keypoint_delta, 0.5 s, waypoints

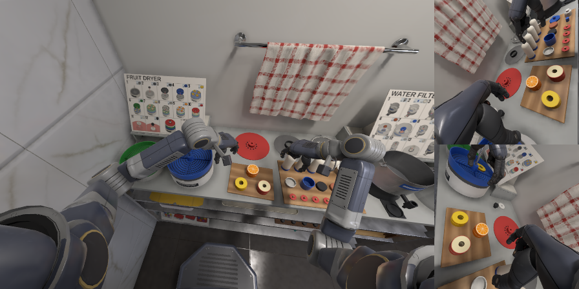R 300 508 329, 4 100 6, -63 -2 78, 46, tips 15 5 125, 15 88 125, 6 43 74, -10 40 66, -22 40 59. L 35 499 355, -3 100 6, -78 1 -63, 70, tips 14 -4 124, 23 -89 126, 7 -89 126, -10 -40 66, -21 -39 59. Base. Head 5 50. Camera 1500, 0 77 64, 100 0 0

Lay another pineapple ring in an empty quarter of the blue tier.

R500500500498500503504501496t500500499i500500500m500500500r500500500l500500500 L578591461498500498505499503t500501500i500500500m500500500r500500500l500500499 E501499
